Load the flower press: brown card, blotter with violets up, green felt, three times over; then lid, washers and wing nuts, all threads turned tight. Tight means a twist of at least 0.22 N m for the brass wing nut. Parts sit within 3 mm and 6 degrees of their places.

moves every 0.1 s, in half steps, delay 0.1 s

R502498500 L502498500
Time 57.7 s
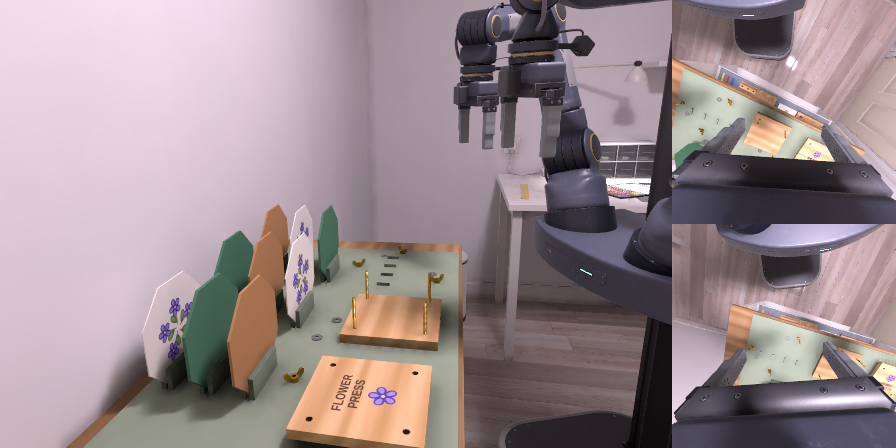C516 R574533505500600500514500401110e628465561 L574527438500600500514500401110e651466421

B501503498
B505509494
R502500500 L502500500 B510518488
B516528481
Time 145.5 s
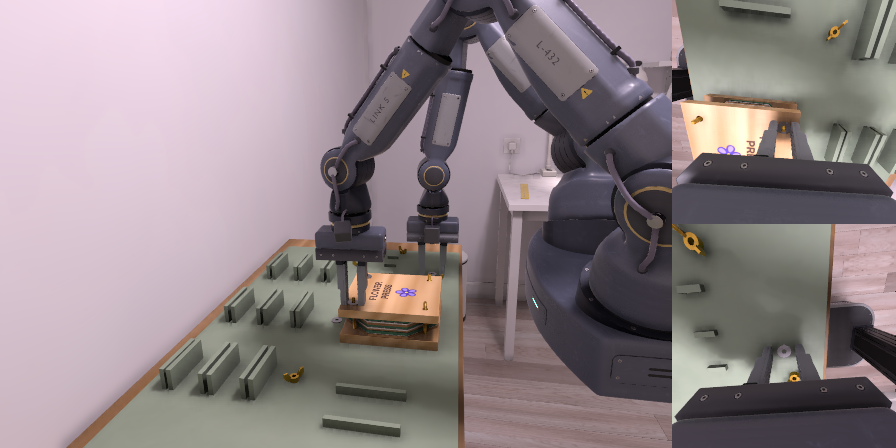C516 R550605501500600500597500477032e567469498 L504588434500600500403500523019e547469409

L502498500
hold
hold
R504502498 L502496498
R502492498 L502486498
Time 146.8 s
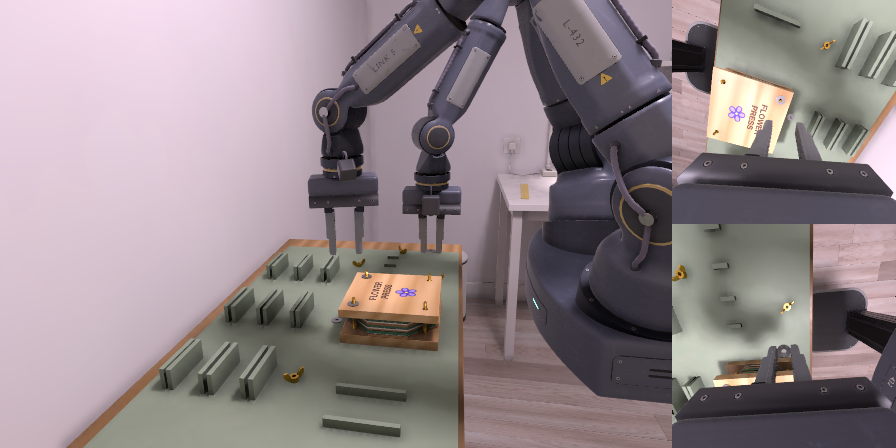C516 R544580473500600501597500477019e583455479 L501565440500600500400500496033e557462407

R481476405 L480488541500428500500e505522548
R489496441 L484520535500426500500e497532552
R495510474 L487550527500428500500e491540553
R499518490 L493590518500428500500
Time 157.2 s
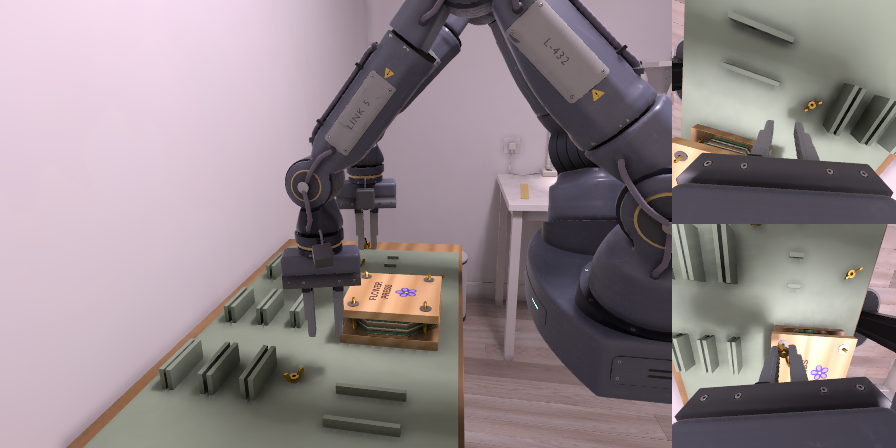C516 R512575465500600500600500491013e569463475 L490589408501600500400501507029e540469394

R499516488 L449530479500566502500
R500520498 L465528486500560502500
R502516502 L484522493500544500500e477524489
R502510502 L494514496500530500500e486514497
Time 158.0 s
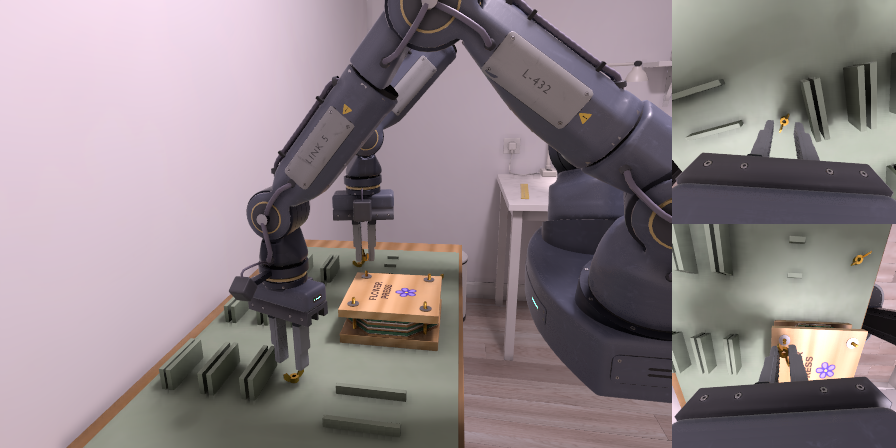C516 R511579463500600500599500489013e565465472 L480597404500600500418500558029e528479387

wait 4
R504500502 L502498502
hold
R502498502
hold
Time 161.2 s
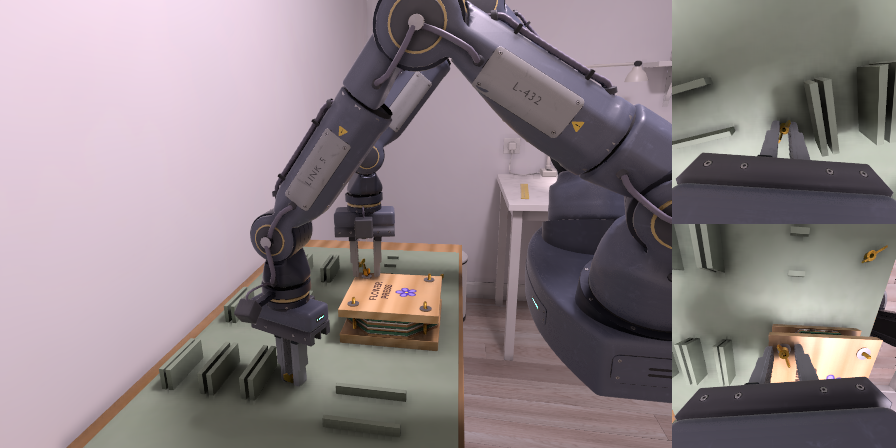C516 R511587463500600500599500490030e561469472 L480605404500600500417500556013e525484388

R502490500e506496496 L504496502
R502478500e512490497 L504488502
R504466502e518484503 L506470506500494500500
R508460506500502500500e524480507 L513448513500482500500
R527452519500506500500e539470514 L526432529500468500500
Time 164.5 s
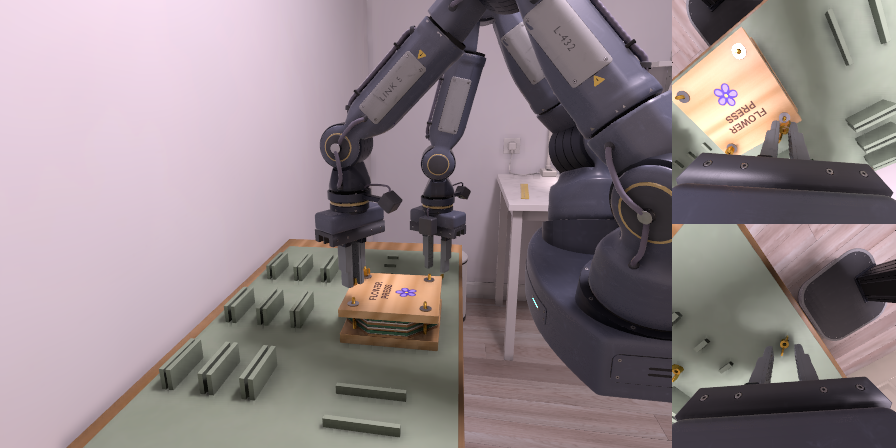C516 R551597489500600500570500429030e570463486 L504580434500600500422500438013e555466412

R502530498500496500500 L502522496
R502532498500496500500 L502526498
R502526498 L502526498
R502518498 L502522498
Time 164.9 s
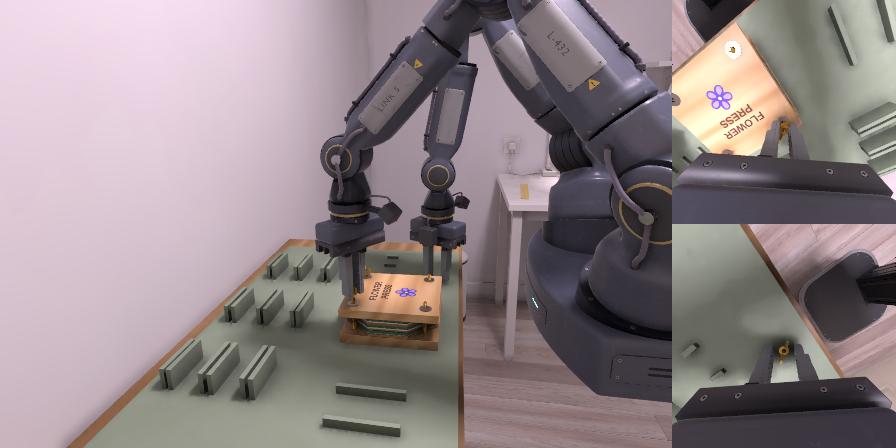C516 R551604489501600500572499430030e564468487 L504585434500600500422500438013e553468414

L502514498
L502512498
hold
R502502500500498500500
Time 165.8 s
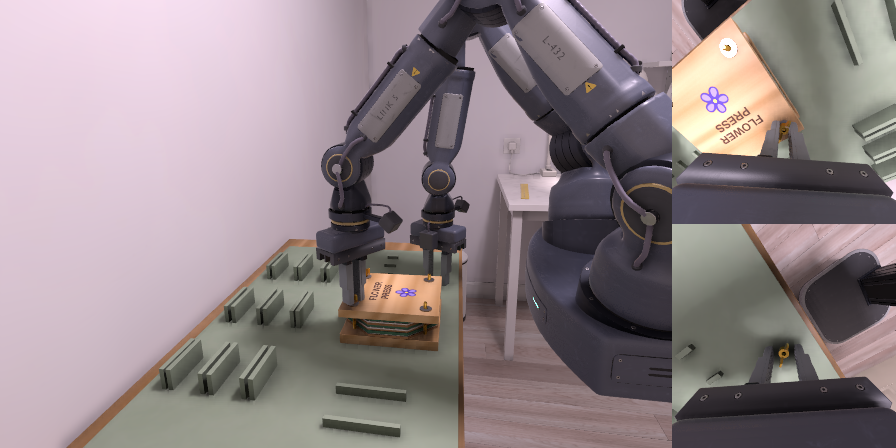C516 R551605489500600500572500431030e563469487 L504587434500600500422500438013e552469414

hold
hold
R502502498
hold
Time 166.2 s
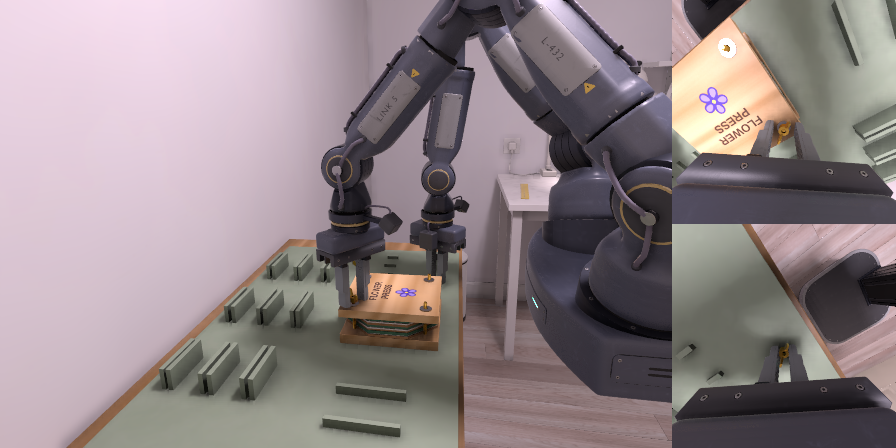C516 R551605489500600500572500431013e563469487 L504588434500600500422500438030e552470415

hold
R502500498 L500496500
R502494498 L500486500
R502482496500498500500 L502474498
R499462490500488500500 L502468494
R497446480500476500500 L499468488500504500500e513486489
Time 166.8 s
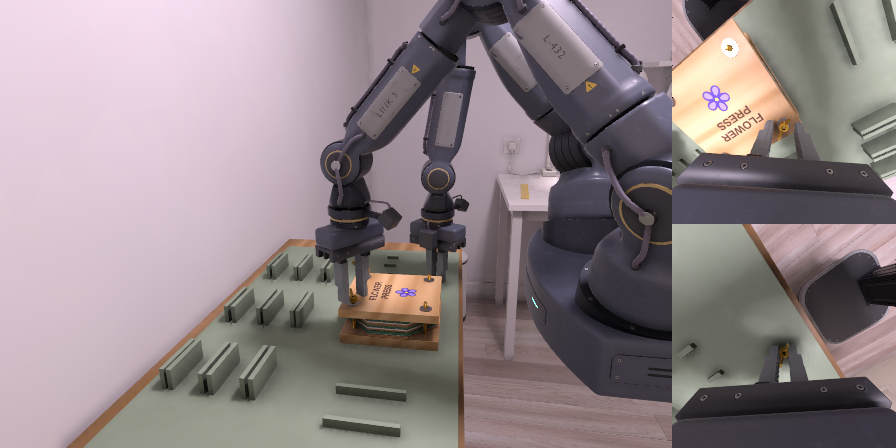C516 R551602489500600500573500432013e567466486 L504584434500600500422500438030e554467413

R490436464500460500500e556456471 L494470466500516500500
R485430449500446500500e560456469 L489468441500530500500
R482432435500436500500e557464477 L479470403500544500500
R480436429500430500500e549472487 L471476377500554500500
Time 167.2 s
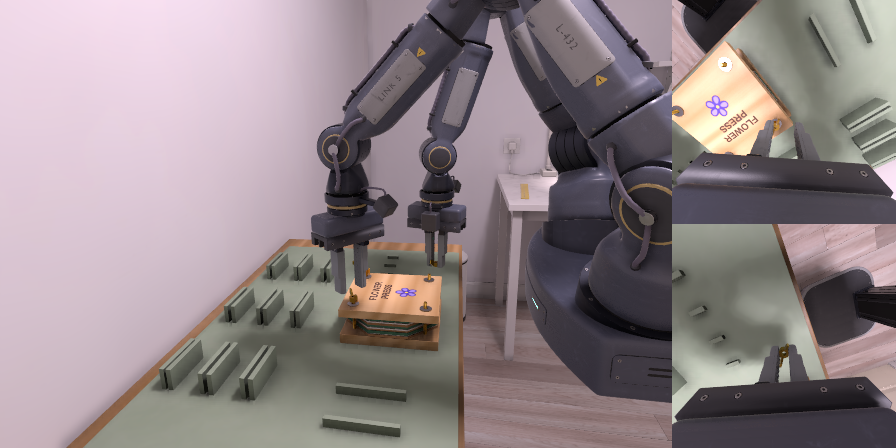C516 R549591483500600500588500453013e576459482 L502579427500600500415500447030e554464408

R478444427500430500500e534482492 L468484356500560500500
R478452425500430500500e522488495 L466488348500564500500
R478462429500428500500 L468492350500562500500
R482472437500428500500 L471496365500558500500
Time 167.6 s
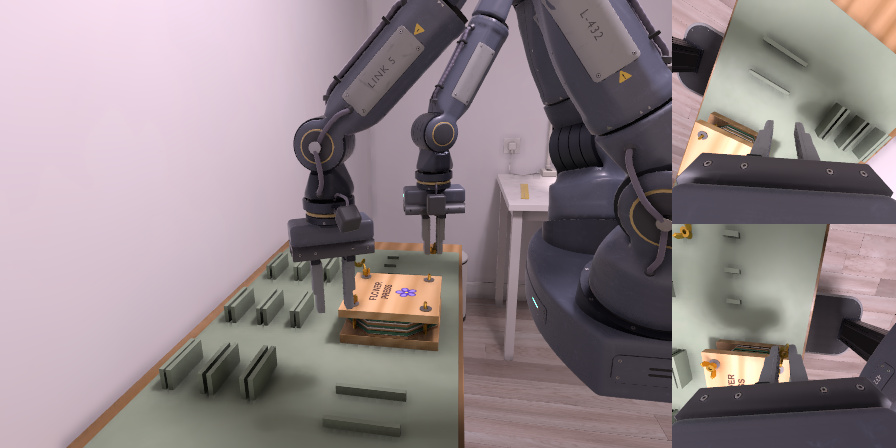C516 R544579468500600500600500502013e584454479 L495575399500600500401501486030e549460386

R487484451498432500500 L478496397500548502500
R492496466498440500500 L486498437498534502500
R495506482498452500500 L494498468498518500500
R500512492500468500500 L499500490500506500500
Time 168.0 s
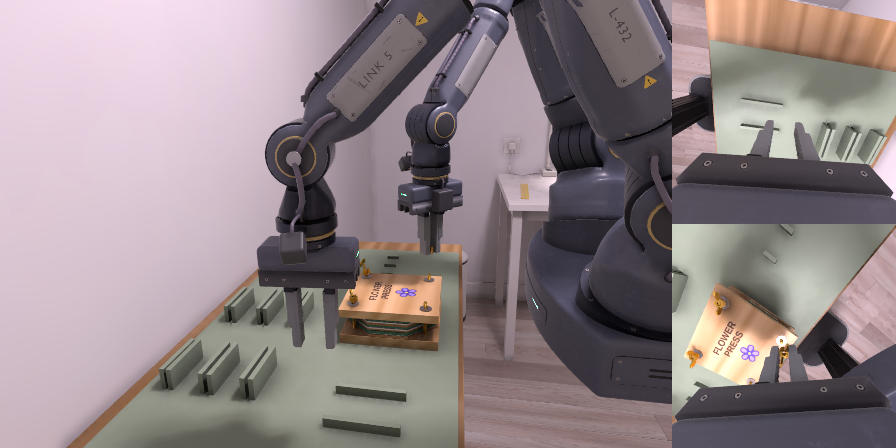C516 R541575457500600500587500549013e583455479 L490574377500600501402500520030e546461371

R502518498500482500500 L502498498500502500500
R502520500 L502498500
R502512500
R502506502
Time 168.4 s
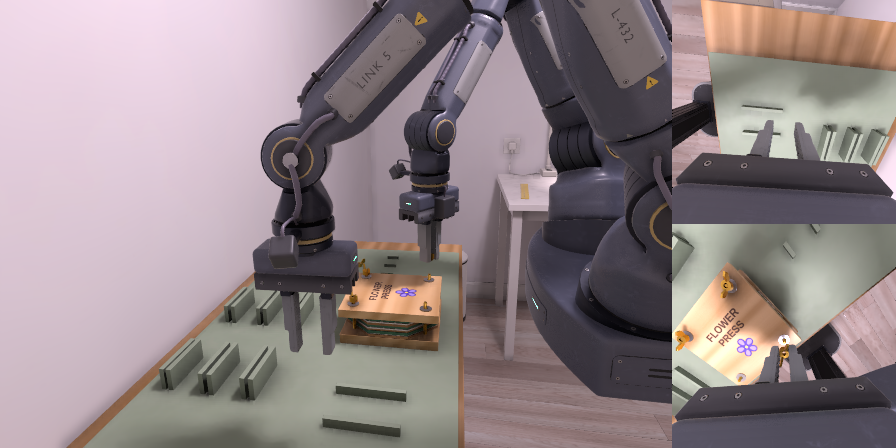C516 R540579455500600500578500562013e579456479 L490574375501600500403500524030e546461370

hold
hold
R502498500
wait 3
L502498502
R504500502 L502498504
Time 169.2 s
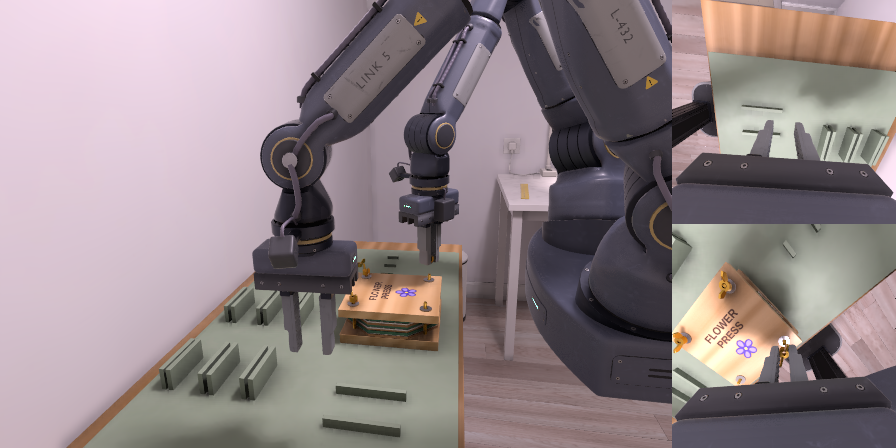C516 R540579456500600500579500562013e579457479 L490574375501600500403501523030e546461370

hold
hold
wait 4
R502506500500498502500
R502512500500496502500
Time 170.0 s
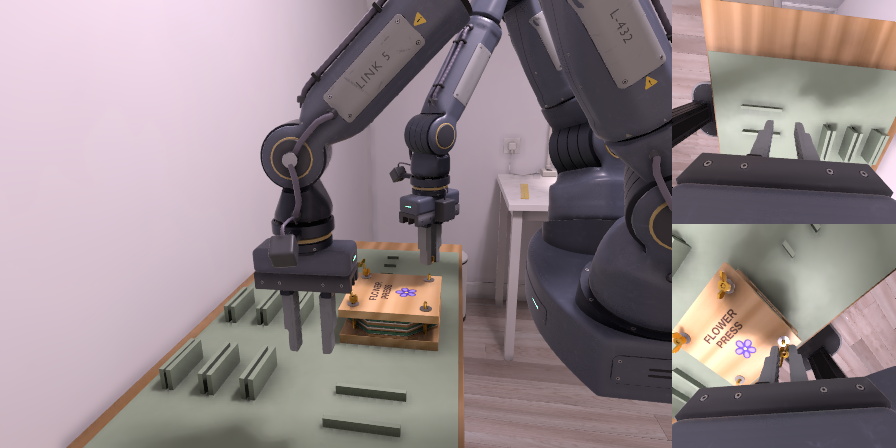C516 R540580456500600500579500562013e579457479 L490574376501600500403501523030e546461371

R502522500500494500500
R500526502500492500500
R500526500
R502520500
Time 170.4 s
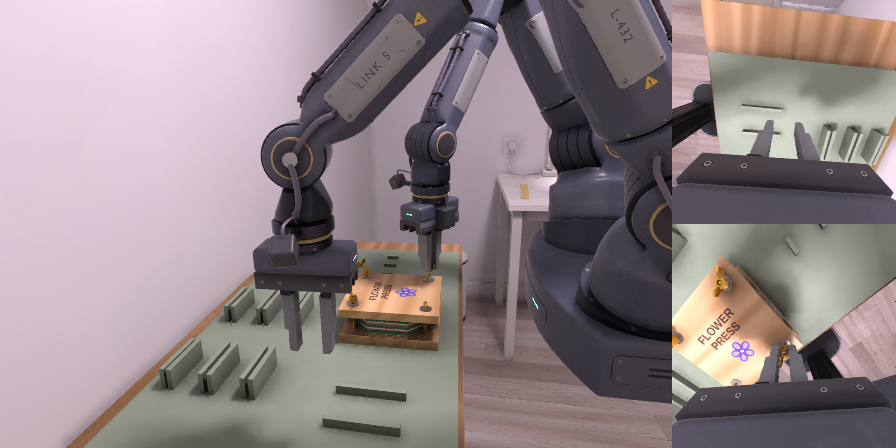C516 R540584456500600500576500565013e574459477 L490574376501600500403501523030e546461371

R504514500
R502512500
hold
hold
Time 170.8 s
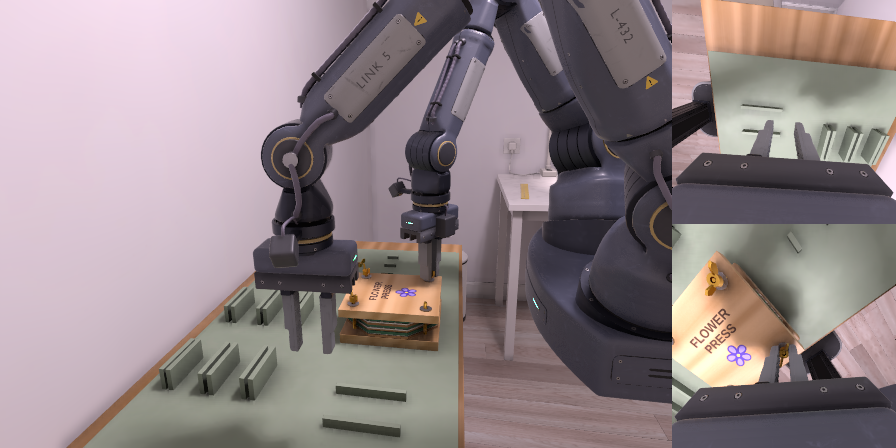C516 R540587456500600500576500565013e573460477 L490574376501600500403501523030e546461371

R502500500500500500517
hold
hold
hold
hold
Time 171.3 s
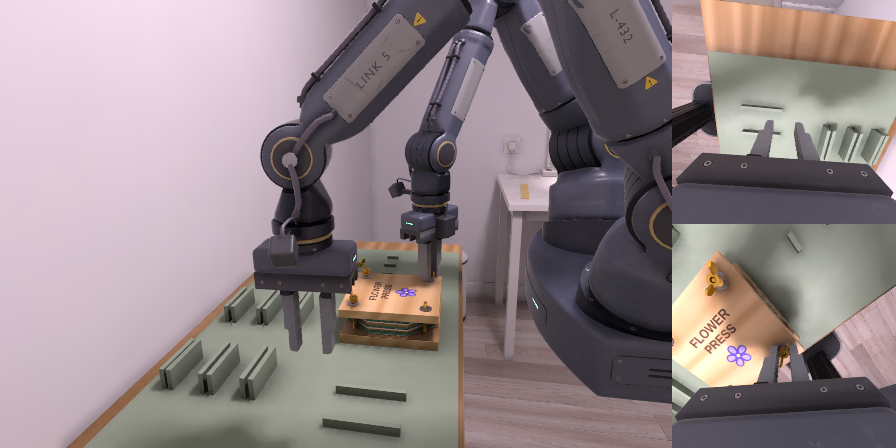C516 R540587456500600500576500565029e572460476 L490574376501600500403501523030e546461371

hold
R502496502
R502486502
R502472502
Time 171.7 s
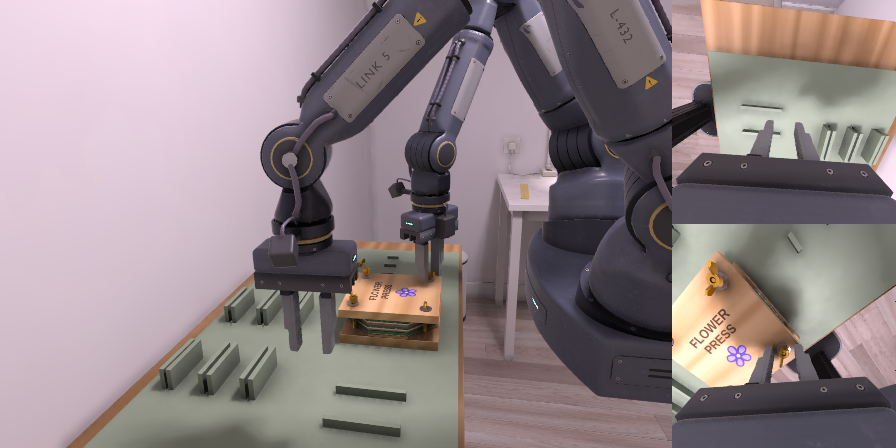C516 R540587456500600500576500565030e573460477 L490574376501600500403501523030e546461371

R500458502
R497450510500504500500e539480518
R486438533500514500500e548478527
R473428558500526500500
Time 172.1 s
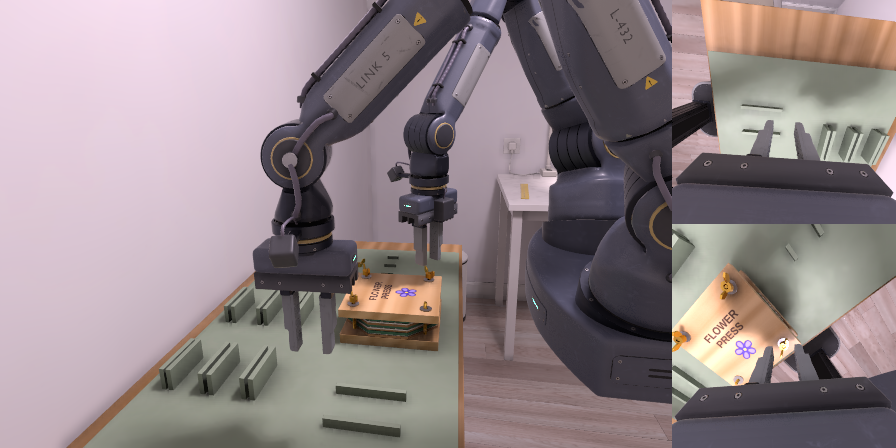C516 R539578457500600500577500564030e579457480 L490574376501600500403501523030e546461371

R459428586500538500500
R448436609500548500500
R441450625500554500500
R439464630500556500500
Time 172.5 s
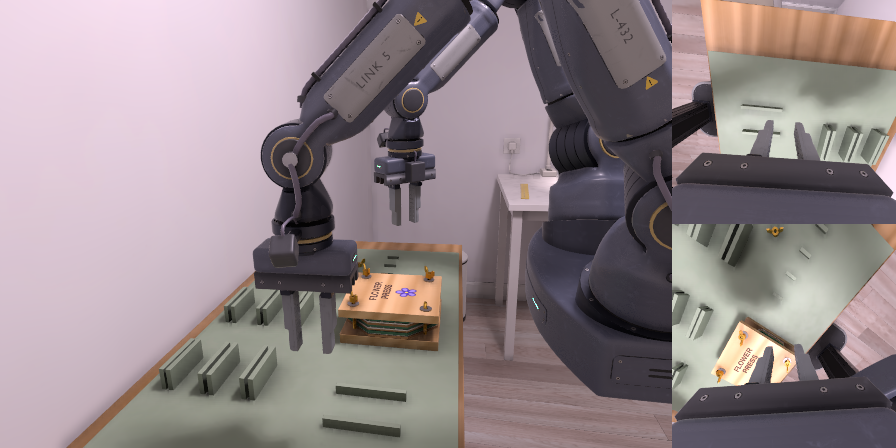C516 R528563480500600500594500534030e588454490 L490574376501600500403500523030e546461371

R441478627500556500500
R443492621500558500500
R450510605502556500500
R457526589502556500500
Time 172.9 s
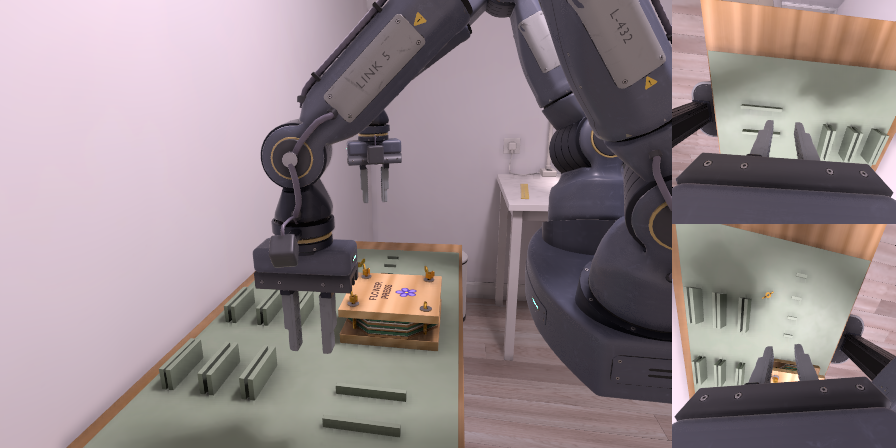C516 R518560502500600499600500498030e584457494 L490574376501600500403500523030e546461371

R466546572502556502500
R475566553500556502500e440540503
R484590535500556502500
R491610523502554500500
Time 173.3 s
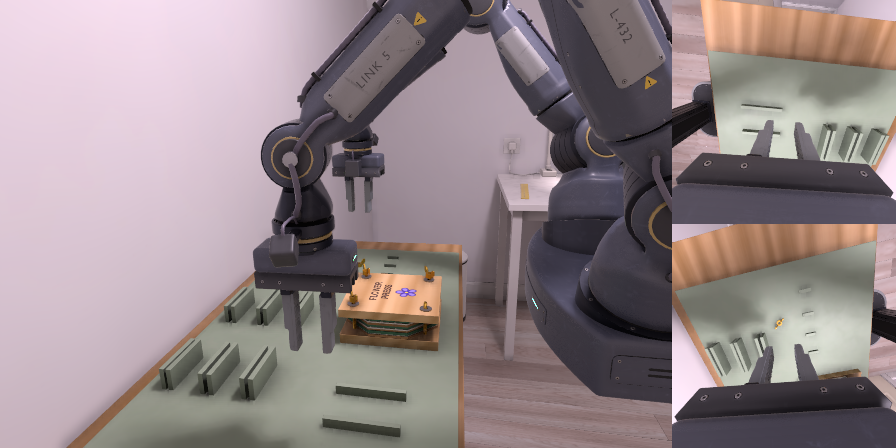C516 R511572516500600499591500459030e572465497 L490574376501600500403500523030e546461371

R497612512502546500500
R500600504500536502500
R502570500500522502500
R502538498500510500500
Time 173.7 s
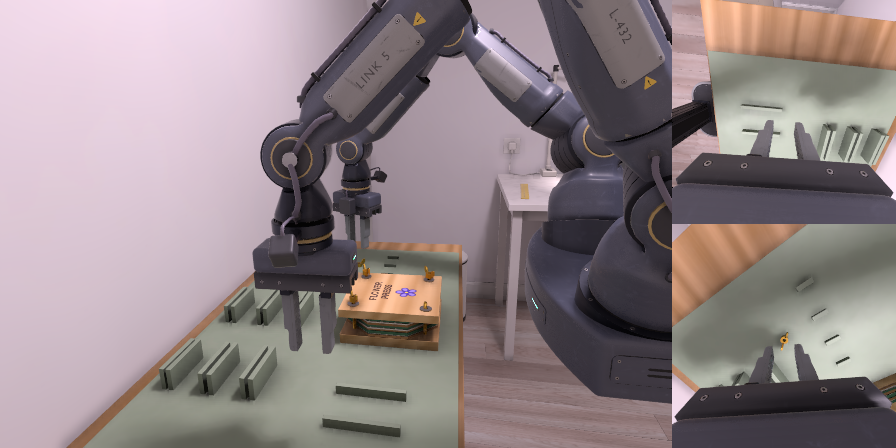C516 R510594519500600500574500433030e559476497 L490574376501600500403501523030e546461371

R502512498500504500500
hold
R502498500
hold
hold
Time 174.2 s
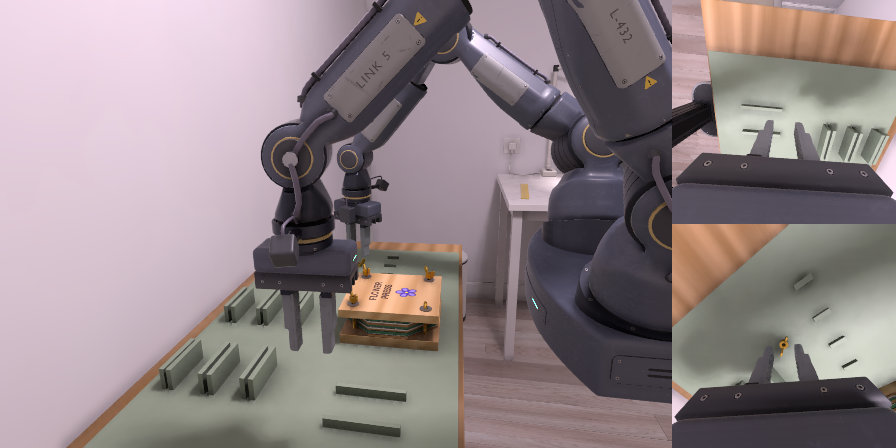C516 R510597519500600500572500431030e557479498 L490574376501600500403500523030e546461371

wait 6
R502508500
R502518500
R502530498500498500500
R500532498
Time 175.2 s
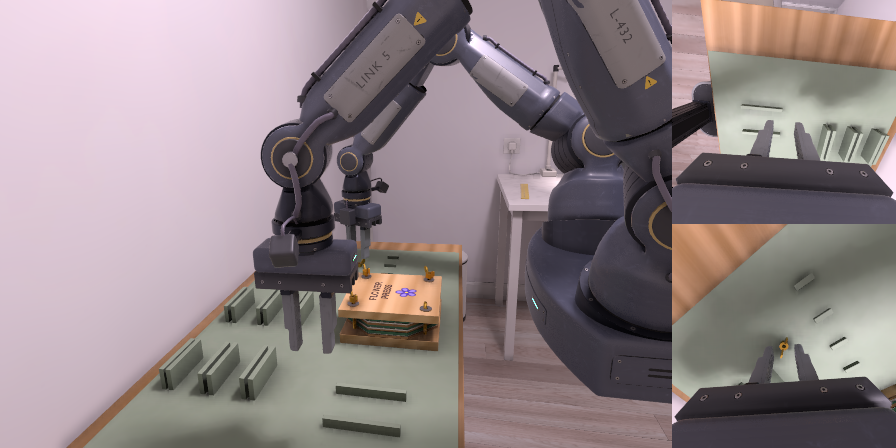C516 R510600519500600500572500431030e555481498 L490574376501600500403501523030e546461371

R502526500
R502516502
R502508500
R500502498500500502470
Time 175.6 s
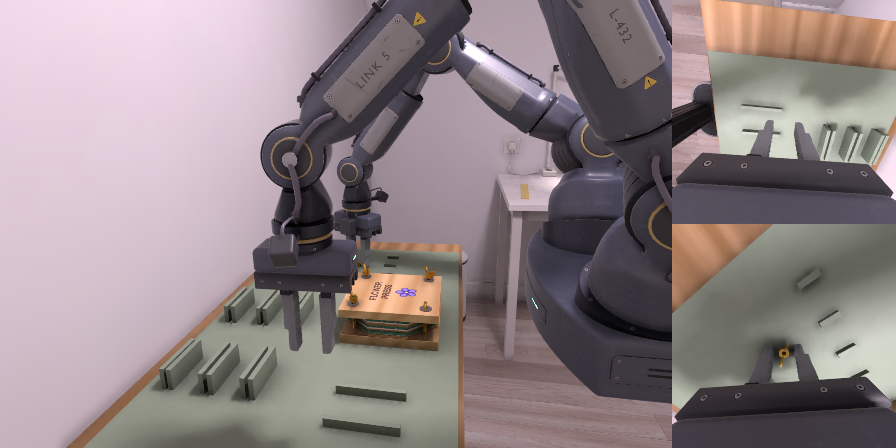C516 R510604519500600500573499432030e554484499 L490574376501600500403501523030e546461371

hold
hold
hold
R502500500
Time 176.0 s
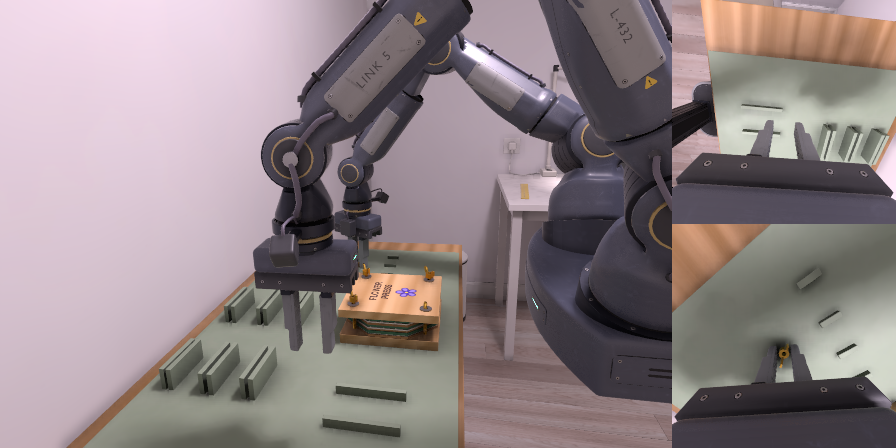C516 R510605518500600500573500432013e554484499 L490574376501600500403500523030e546461371

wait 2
R502494498500498500500
R504486496
R507468482500490500500
R512456463500482500500e519464473
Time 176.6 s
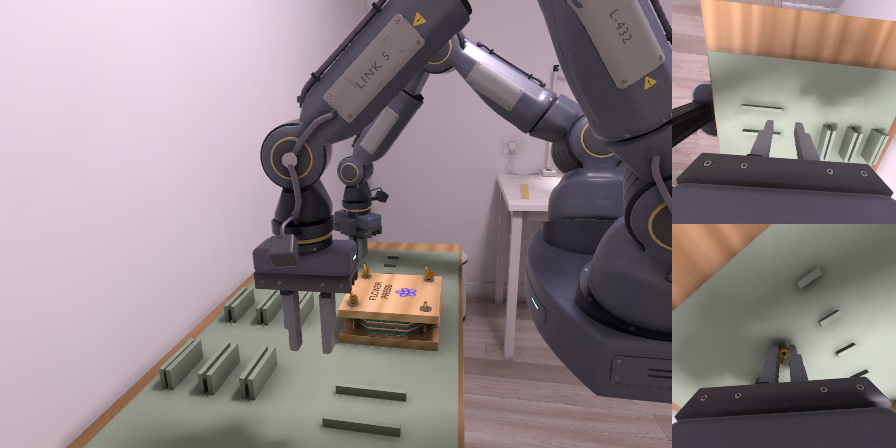C516 R510603518500600500574500433013e555481498 L490574376501600500403501523030e546461371

R518444433500468500500
R527440402500456500500
R533440374500448500500
R540442354500444500500
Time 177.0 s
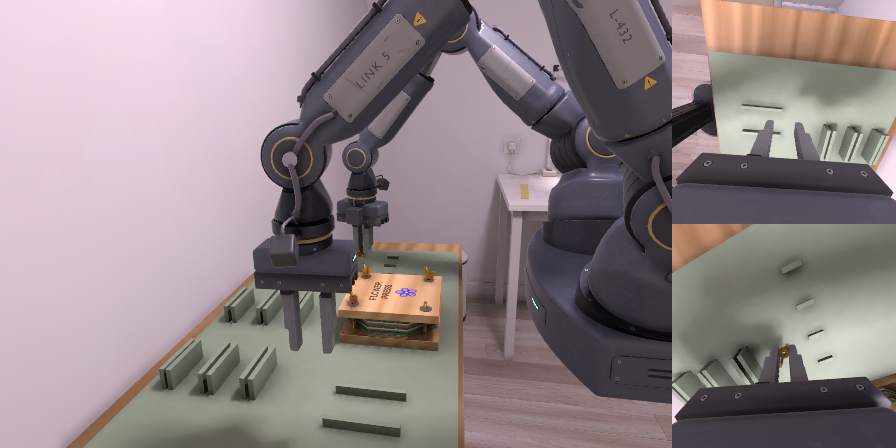C516 R513593505500600500586500449013e560473492 L490574376501600500403501523030e546461371

R543446339500442498500
R547450331500442498500
R547456327500442500500e536468428
R545464333500444500500e530476430
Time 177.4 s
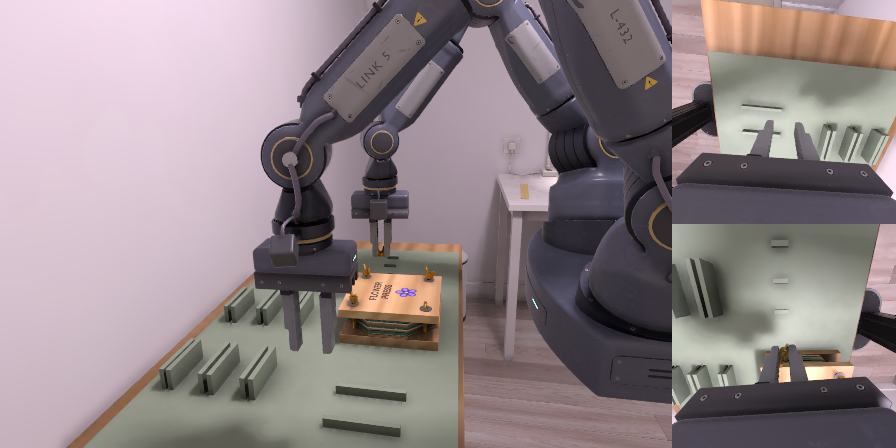C516 R521582473500600500599500488013e570462479 L490574376501600500403501523030e546461371

R543472343500442500500e521488439
R539478364498444498500e511496449
R532486386498444498500e504502460
R525494412498448500500
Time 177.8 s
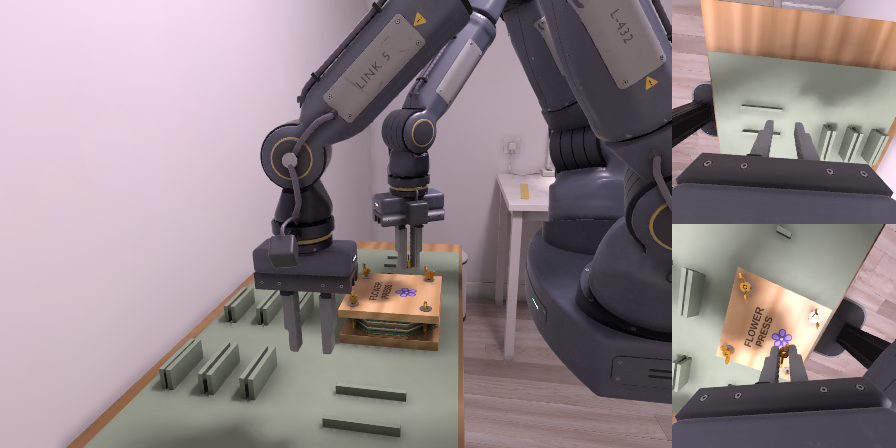C516 R530576440500600501596500529013e575458465 L490574376501600500403501523030e546461371

R517502443498454500500
R508506471498466500500
R503514490500478500500
R502520498500490500500
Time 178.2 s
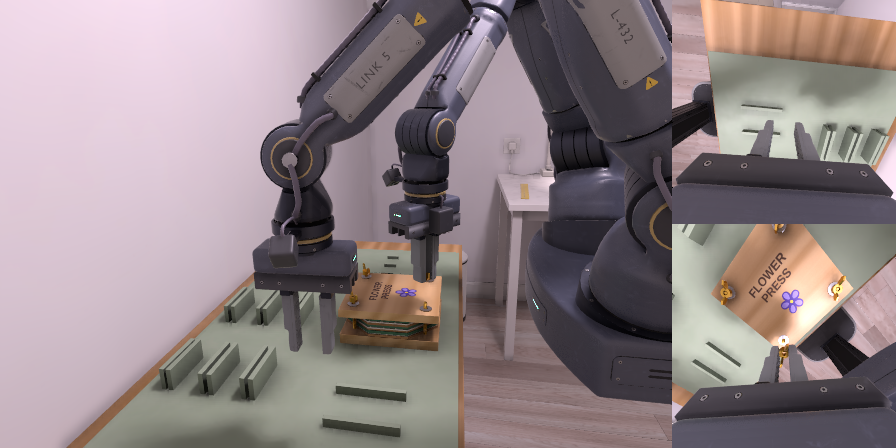C516 R533576427500600500580500560013e573460461 L490574376501600500403501523030e546461371

R502518502
R502510502
hold
hold
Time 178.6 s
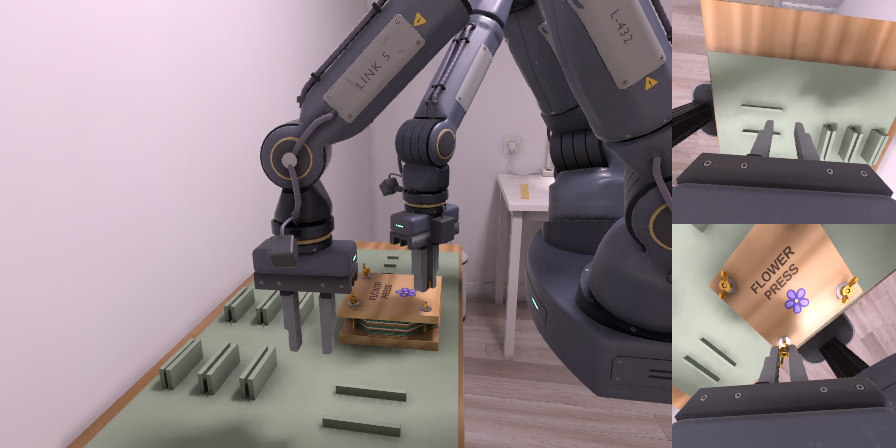C516 R533579426500600500578500562013e572461460 L490574376501600500403501523030e546461371

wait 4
R502506502
R502512502
R504522502
R504526502
